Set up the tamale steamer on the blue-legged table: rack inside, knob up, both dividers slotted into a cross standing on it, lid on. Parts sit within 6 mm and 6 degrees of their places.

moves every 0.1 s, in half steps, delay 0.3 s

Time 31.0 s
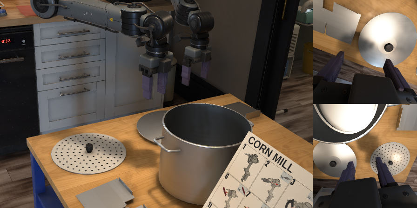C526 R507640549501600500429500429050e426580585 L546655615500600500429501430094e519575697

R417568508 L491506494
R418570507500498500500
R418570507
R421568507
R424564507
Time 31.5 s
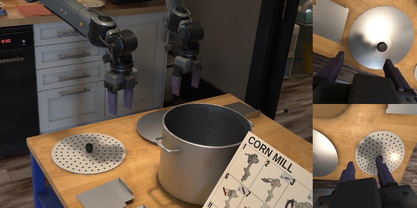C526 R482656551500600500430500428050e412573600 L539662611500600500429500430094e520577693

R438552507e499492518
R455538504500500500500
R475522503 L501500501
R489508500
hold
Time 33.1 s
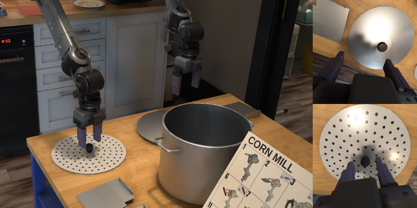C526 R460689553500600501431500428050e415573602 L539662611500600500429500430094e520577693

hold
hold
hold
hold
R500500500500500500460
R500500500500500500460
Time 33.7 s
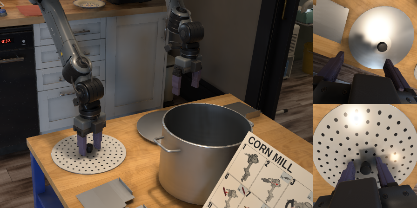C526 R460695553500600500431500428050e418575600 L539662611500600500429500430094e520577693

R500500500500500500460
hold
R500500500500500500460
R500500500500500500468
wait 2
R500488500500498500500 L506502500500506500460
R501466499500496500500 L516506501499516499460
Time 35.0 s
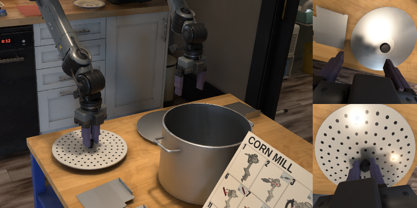C526 R461685553500600500434500425024e414573602 L544663611501600498418499443090e519576693

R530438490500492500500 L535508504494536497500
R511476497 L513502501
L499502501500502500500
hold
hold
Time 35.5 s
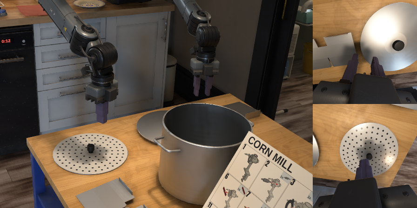C526 R470664550500600500440500420000e410570605 L555666613501600492402499480032e520576693

R493516502500500500540 L500500500500500500500
R485530505500500500540
R483534506500500500540
R486536506500500500540
R485536505500500500540
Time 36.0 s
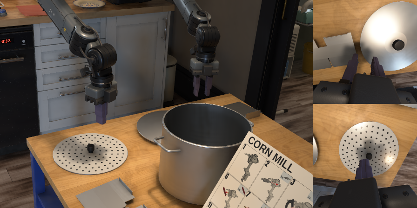C526 R469666550500600500440500420000e410570605 L555666613501600492402499481032e520576693

R483536506500500500528
R483536506
R485536505
R486536503
R489540503
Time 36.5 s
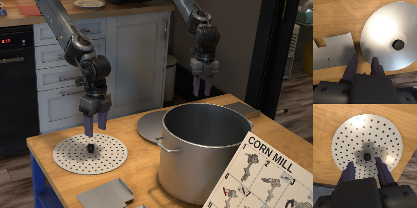C526 R464677552499600500440500420050e410571604 L555666613501600492402499481032e520576693

R493548502
R497552500499500499500
R500544500
R500534503
R501518501
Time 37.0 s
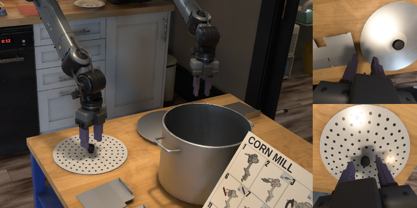C526 R461689553500600500440500420050e413573600 L555666613501600492402499481032e520576693

R500504500
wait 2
R500500500500500500460
R500500500500500500460
R500500500500500500460
hold
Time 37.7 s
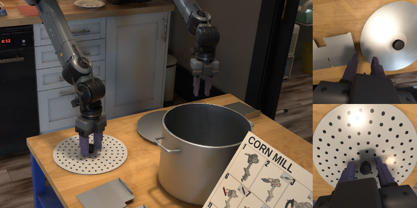C526 R461695553500600500440500420050e416575597 L555666613501600492402499481032e520576693

hold
R500500500500500500461
hold
hold
R500496500 L501500501500502500500
R501478499500498500500 L510502501500512500500
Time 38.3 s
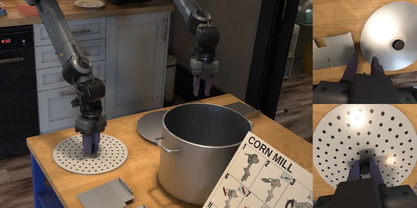C526 R461695553500600500440500420023e416575597 L555666613501600492402499481032e520576693

R504454499 L523506502500524497500
R514430494500496500500 L533510504499536496500
R525414494 L541512506499546496500
R535408489500496500500 L547514503500552494500
R538408487500494500500 L548514505500554494500
R538406487500494500500 L550514506500554494500
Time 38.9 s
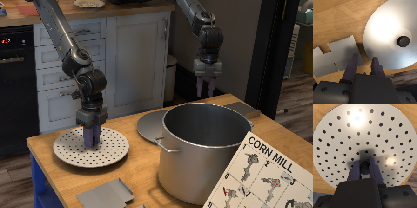C526 R463685552500600500442500419023e412572600 L559667613501600492400501498032e523577693

R539406488501494501500 L548514505499554496500
R539406488501494501500 L548514505499554496500
R542408485500494500500 L548512505500554494500
R542416485500496500500 L544512506500552494500
R548428485501496499500 L540512505500546497500
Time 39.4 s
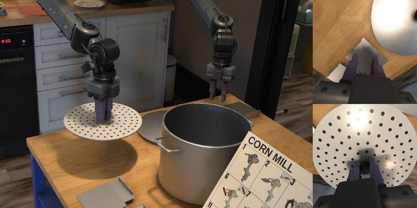C526 R472659549500600500446500416023e410570604 L572671615502600491412506548032e538578693

R560452481501494499500 L533510504500536497500
R575474475500494500500 L524506501500524497500
R586490469499496501500 L510502501500512500500
R594500469500496500500 L503500500500504500500
R597504469501494499500
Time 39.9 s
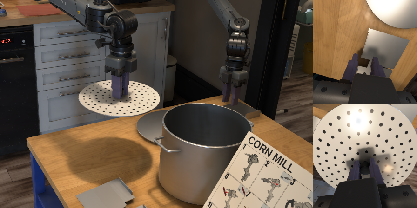C526 R486638545500600500450501413023e418574604 L584675616502599490443509581032e553576691

R598502467
R598502467499496499500
R597502469499494499500
R597502469500494500500
R597502469500494500500
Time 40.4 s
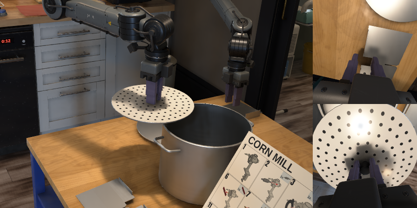C526 R512638537500600501454500411023e436582586 L585675616501599490447509585032e555576691

R593502470
R582502473499496499500
R565500479
R545498485501498499500
R521500493
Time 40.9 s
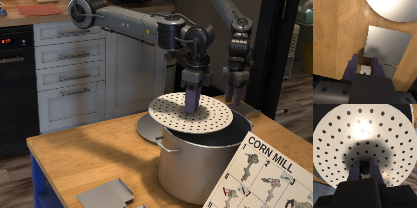C526 R538639528499600500458500409023e459582570 L585675616502599490447509584032e555576691

hold
hold
hold
R500514500499498501500 L501522496
R499528501 L500546494
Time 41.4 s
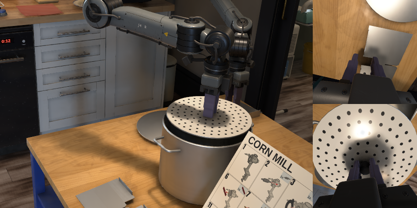C526 R549639525500600501460501408023e469579565 L585675616501599490447509584032e555576691

R497534500497500500500 L498560493
R500540500 L500560492e499510463
R499554499 L500550494499500499500
R500568497 L500536497
R500580500 L501518499
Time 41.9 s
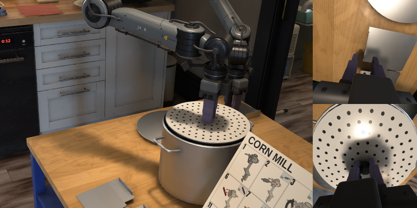C526 R549644525499600499461499408023e468579564 L585684615501599490447509584032e556577686

R501588501
R501588501
R500582500
R501564499
R503544500
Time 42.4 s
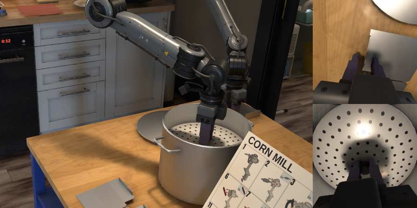C526 R549665525499600499461499408023e472577560 L585692614502599489447510584032e556578681

R500532500
R500524500
R500512500
hold
L500500500
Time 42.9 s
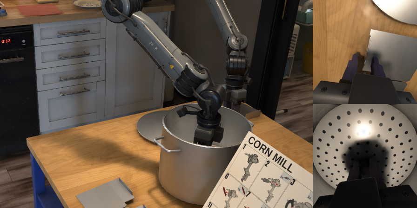C526 R549682525500600499461499408023e484572555 L585692614502599489447510584032e556578681

hold
R500502500500500500517 L500500500500500500468
L500500500
R500500500
hold
hold
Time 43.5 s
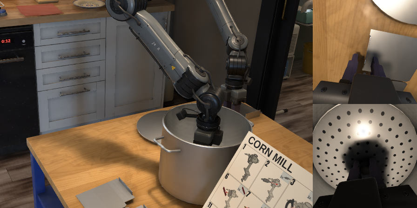C526 R549683525500600499461499408023e486570554 L585692614502599489447510584032e556578681

hold
R500496500 L500496500
R500476500 L500478500
R500452500 L501458501
R499426501 L507450504501494504500
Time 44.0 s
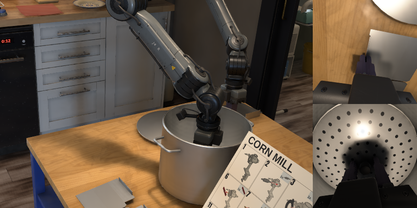C526 R549683525500600499461499408040e486570554 L585692614502599489447510584002e556578681

R500404500 L516452504502484507500
R499394499 L523460505502470513500
R500394500 L526470505505458518500
R500396500 L530476504505452521500
R500402500501500501492 L531476497503450520500
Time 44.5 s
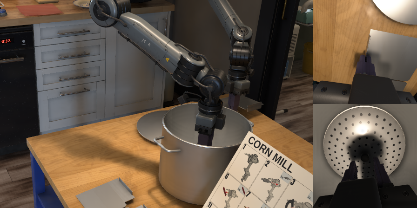C526 R549667525500600499461499408040e473577560 L587682615500599489442508581001e555577686

R502424507500496500500 L530476490505450521500e495512445
R503444514497490497500 L527476481505450521500e500510436
R503468520489476492500 L519480471505450521500e506504436
R505486524481460485500 L515482467505450521500
R506500531478452482500 L508486460503452523500
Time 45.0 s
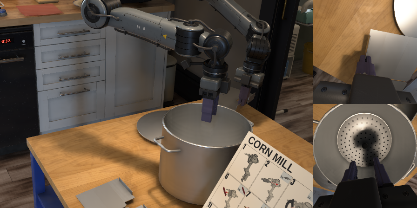C526 R549641525501600499462499408039e467580565 L595674615486598489412493547001e553580676

R509504537478450479500 L506488456505452521500
R509504539477448478500 L503488453505450521500
R508504541477448478500 L499490452505450521500
R509506542478450479500 L496492452503452520500
R512506542478450479500 L498494453503452520500
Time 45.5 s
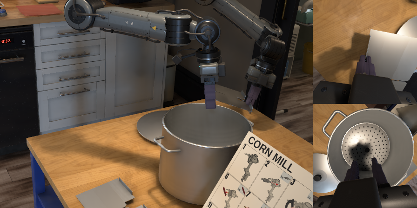C526 R550636533518597485496486401032e453582563 L598670605472594482404472501001e555580659

R509506542477448478500 L496494458503454520500
R506506542477448478500 L495494459503458517500
R506508542478450479500 L495496468503468514500
R508508544478450479500 L498498479502478510500
R509508545477448478500 L503498489500488506500
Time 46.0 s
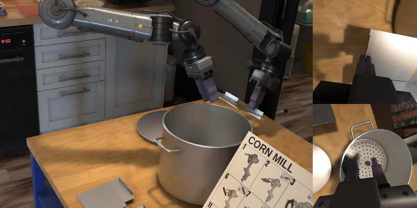C526 R553638545545587480537461416032e439576544 L598668592466589469421455457001e555579648

R508510544477448478500
R508512544476450479500
R506510545476450479500
R504512545478450479500
R504514545478450479500 L500498500
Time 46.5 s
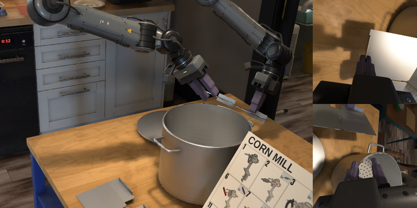C526 R555640557569572491560436452032e436571533 L597667587465586464435450443001e554579644

R502516547478448479500
R502516547478448479500
R502516544477452481500
R501516542480456483500
R499512533486464486500
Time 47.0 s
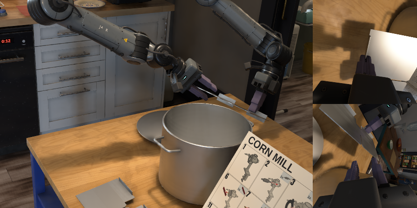C526 R556644570581557515557418499032e439569530 L597667587465587464434450443001e553579644

R500508520490476490500
R499504510494488494500
hold
hold
R501500499
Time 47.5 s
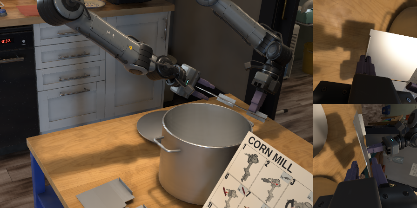C526 R556648580580549536539413531032e446568528 L597667587465587464434450443001e553579644

hold
hold
R511508505500498500500
R524516512
R531518516
R531520516
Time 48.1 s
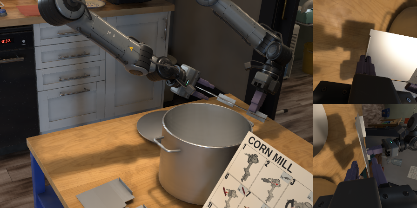C526 R556648580580548537538413533032e446568528 L597667587465587464434450443001e554579644

R529518514
R524514509
R514508505
hold
hold
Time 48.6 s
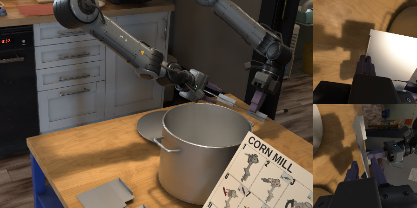C526 R564653584579548537537413533032e454571534 L597667587465587464434450443001e553579644

R500500500499500501468
R500500500
hold
hold
hold
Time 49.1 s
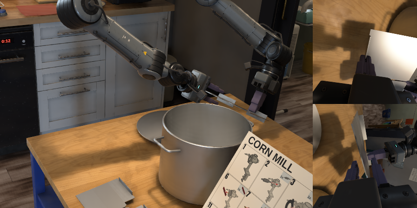C526 R565654585579549537538414533032e456572535 L597667587465587464434450443001e553579644

hold
hold
hold
hold
hold
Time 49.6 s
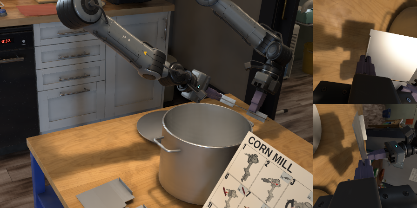C526 R565654585579549537538413533001e456572535 L597667587465586464434450444001e554579644

L500500500500500500530
hold
hold
R500500500
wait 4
L503494503
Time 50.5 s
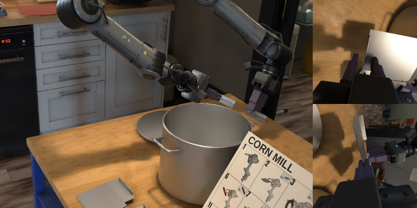C526 R565654585579549537538414533001e456572535 L597667587465586464434450444031e553579644

L507482510
L513468513
L516460515
R498490493496494499500 L514462514
R494472486489486500500 L513472513e495496479
R488450472480476503500 L509482506e497496483
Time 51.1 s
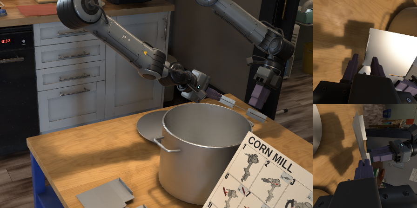C526 R565654585579549537538414533001e456572535 L599662589465587464434450444031e553579644

R484430462472466503500 L501492501
R482420455466460503500 L501498501
R481416454463458503500
R481416448463456503500
R478418442463456506500e523404433
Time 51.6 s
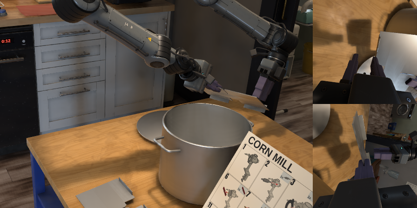C526 R562642578569558543530423556001e456563522 L602656591465586463434450444031e552578639

R476424435463456506500e524402443
R476428430465456505500
R473434424463456503500
R472444417462456505500
R470458410463456506500
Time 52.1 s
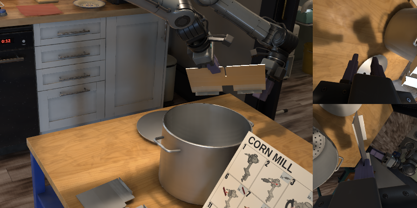C526 R556620562547577543503450587001e461538503 L602656592465586464434450444031e552578639

R470474404463456506500
R470492402463458506500
R472510406465460505500
R476520418472466503500
R481518440479474502500
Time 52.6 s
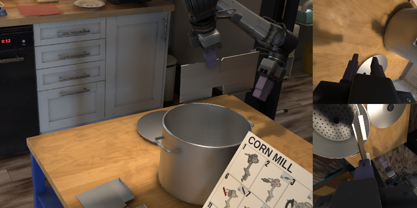C526 R548608538528592528466482592001e464516496 L602656592465586464434450444031e552578640

R489512462486484503500
R497504483
hold
hold
hold
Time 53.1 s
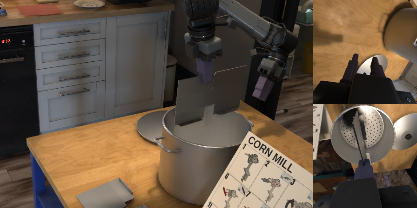C526 R543612521519597514444499583001e466511495 L602656592465586464434450444031e552578640

R500514503500500497500
R499528504499502496500e499510501
R497536503
R500538500
R500552500
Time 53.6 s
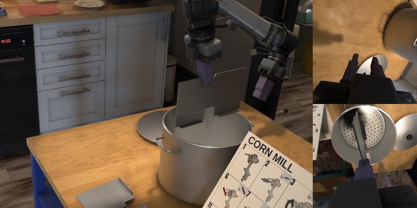C526 R543614521520597513445500583001e466511495 L602656592465586464434450444031e552578640

R500566500
R500580500
R500588500
R500586500
R500578500
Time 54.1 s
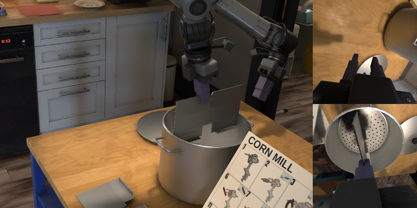C526 R543629521521597513445501584001e468518497 L602656592465586464434450443031e552578640

R499560499
R500544500
R500532500
R500524500
hold
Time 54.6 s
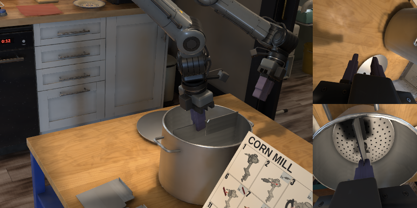C526 R543650521521597513445500584001e473531503 L602656592465586464434450443031e552578640

R500502500
hold
hold
R500500500500500500515
hold
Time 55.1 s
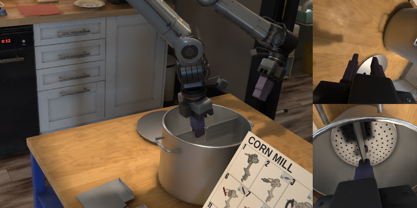C526 R543655521521597513445501584001e475535505 L602656592465586464434450444031e552578640

hold
hold
hold
hold
R500496500 L499500496
R500478500 L497504477
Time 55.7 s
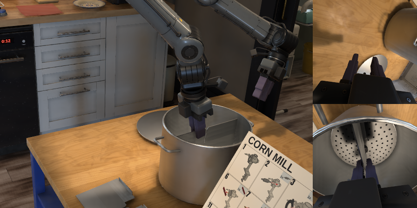C526 R543655522521597513445501584016e475535506 L602656592465586464434450444031e552578640

R501456499 L495508453
R501436496 L493512432
R497428497500500500515 L492514422
R486438495501506501500 L490512432
R472456492503514503500 L494508452
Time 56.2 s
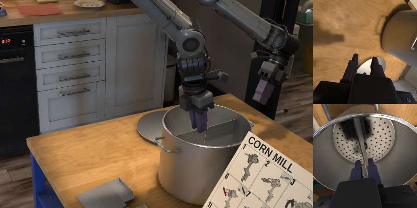C526 R543648521521597513445501584016e473532503 L601658584465586464435450444031e553577639

R453478485503526503500 L498504476
R436496480504538504500
R419506475506548506500
R410510469504552504500e415496490
R406510468504554504500 L499500499
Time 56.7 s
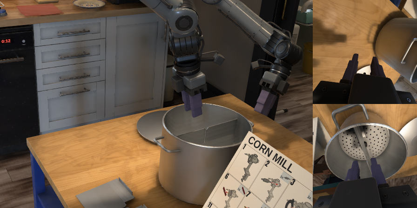C526 R535636518521597511459499591031e463523497 L600660571465586464434450444031e557575636

R408510469507554504500
R413520472507554504500
R422534474506556506500
R442554480504554507500
R457572484504554504500
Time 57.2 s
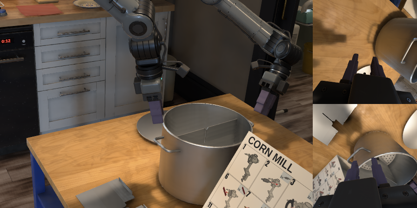C526 R510638510521598505509493599031e440523495 L599660571465586464434450444031e557576636

R469586489504554504500
R470592491506554506500
R477590492504552504500
R480582492503546506500e527550524
R483564495503536503500e523538519
